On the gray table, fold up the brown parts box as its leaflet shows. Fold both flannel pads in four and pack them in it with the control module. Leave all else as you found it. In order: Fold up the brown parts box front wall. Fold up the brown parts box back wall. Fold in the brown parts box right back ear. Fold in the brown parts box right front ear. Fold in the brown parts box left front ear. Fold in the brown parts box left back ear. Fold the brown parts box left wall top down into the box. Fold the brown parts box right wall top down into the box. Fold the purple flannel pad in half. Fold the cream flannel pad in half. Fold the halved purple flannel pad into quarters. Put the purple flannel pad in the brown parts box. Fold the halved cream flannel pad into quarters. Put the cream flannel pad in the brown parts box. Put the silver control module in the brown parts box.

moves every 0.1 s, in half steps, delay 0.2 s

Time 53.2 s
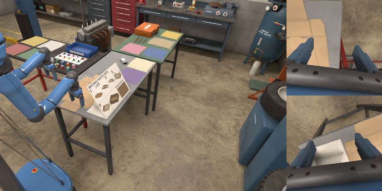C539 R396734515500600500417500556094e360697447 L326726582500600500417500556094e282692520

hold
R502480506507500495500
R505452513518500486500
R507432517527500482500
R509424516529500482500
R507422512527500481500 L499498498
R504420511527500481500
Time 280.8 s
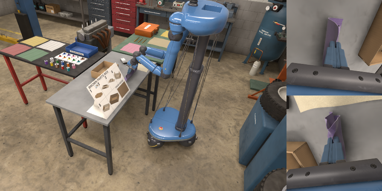C539 R497755692467593515585536462002e591717701 L482755658467593515415464538002e566721612

R528526489507500512500 L527524487505500513500
R528526489507500512500 L525524488505500513500
R526524490505500513500 L525524488505500513500
R524520490504500511500 L523522488504500511500
R522518491504500509500 L522518489504500509500
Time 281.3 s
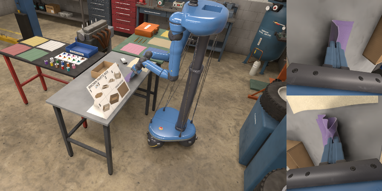C539 R504762688456588520580548465002e604720702 L489762655456588520420452536002e581720602

R522518491503500507500 L520516490503500507500
R522518491503500507500 L520516490503500507500
R522516491502500506500 L522516491503500507500
R524514490503502503518 L524516490502500506518
R517508493 L516508491
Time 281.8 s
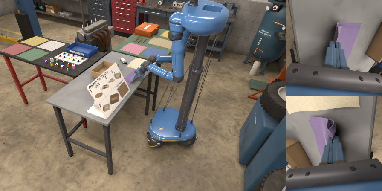C539 R510767686449583522576556466002e613721705 L495767652449583523424444534002e591718596

R507500497501500502520 L507500495500500500520
R504498499 L504498499
R504496499500500500521 L504496499500500500508
R507488497 L507488497
R513482495499500498506 L513482495500500500506
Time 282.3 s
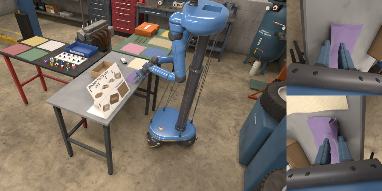C539 R514768684447582523575558467028e616721706 L499768651448582524425443533028e596717592

R519474493499500496500 L520474492499500496500
R520466490497500493506 L520466492497500493506
R514458492494500485500 L513460495492500486500
R506456498492500480500 L506458498490500480500
R500472500494500485500 L502472499494500485500
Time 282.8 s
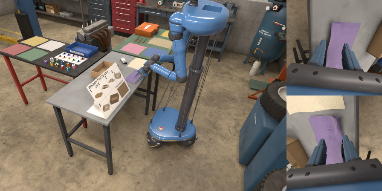C539 R518761682451585522577553466040e617721707 L503761649451584522423446534040e598716591

hold
L500498500499500498500
hold
hold
hold
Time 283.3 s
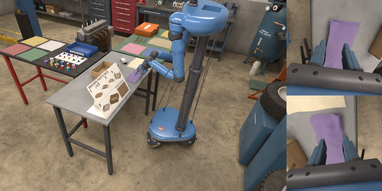C539 R518756682459589519582545464040e613721705 L503756649459589519419455536040e593717594

hold
R500498532498500494503 L500500532498500494503
R502498564494500491505 L500498565496500491505
R503498577494500490500 L500496575496500489500
R501496577496500489507 L502496575495500487507
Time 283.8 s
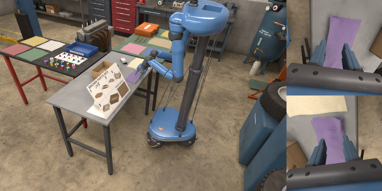C539 R518756685460590518582544464040e613721705 L504756651460590518418456537040e591718595

R500496575496500489500 L502494575496500489500
R501494573496500489503 L502494575496500489510
R500494571496500489500 L501496573496500489500
R501496573496500489500 L501498573496500489500
R504504574497500488500 L501502573496500489500
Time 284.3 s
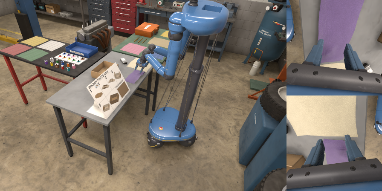C539 R519755708471595512587532462050e613721706 L504755674471595513413468538050e573721607

R505508571497502488500 L501506573496500489500
R507510571496502489500 L503510572496500489500
R506510569496500489500 L505510571496500489500
R506510569496500489500 L505508571497500488500
R506508569496500491500 L502508570497500488500
